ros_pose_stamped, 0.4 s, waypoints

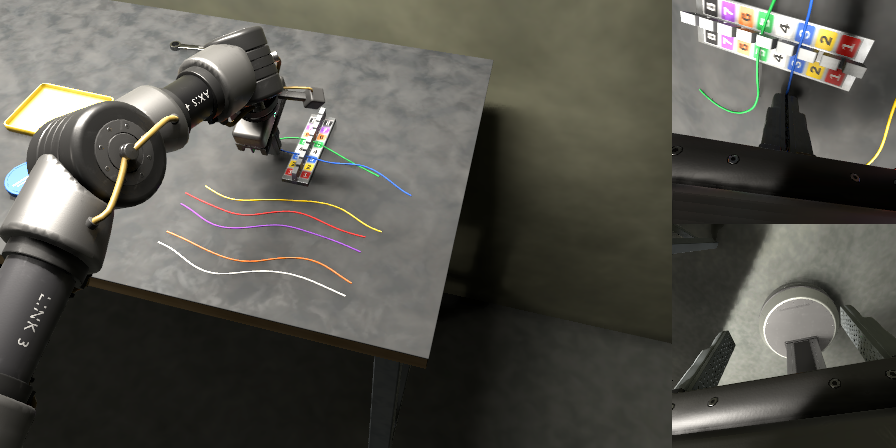R 457 0 992, 0 0 -100, 0 -100 0, 110. L 589 747 876, 22 22 -95, -67 -67 -31, 1. Camera 308 15 1602, 30 57 -77, 87 -49 -1
right_pose: {position: {x: 0.4567, y: 0.0004, z: 0.9916}, orientation: {x: 1.000, y: 0.000, z: 0.000, w: 0.001}}
right_gripper: {position: 0.1100}
left_pose: {position: {x: 0.5892, y: 0.7467, z: 0.8761}, orientation: {x: -0.913, y: 0.377, z: -0.060, w: 0.145}}
left_gripper: {position: 0.0012}

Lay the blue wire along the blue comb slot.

right_pose: {position: {x: 0.4566, y: 0.0003, z: 0.9915}, orientation: {x: 1.000, y: 0.000, z: 0.000, w: 0.000}}
left_pose: {position: {x: 0.5800, y: 0.7561, z: 0.8739}, orientation: {x: -0.913, y: 0.377, z: -0.060, w: 0.145}}
left_gripper: {position: 0.0122}
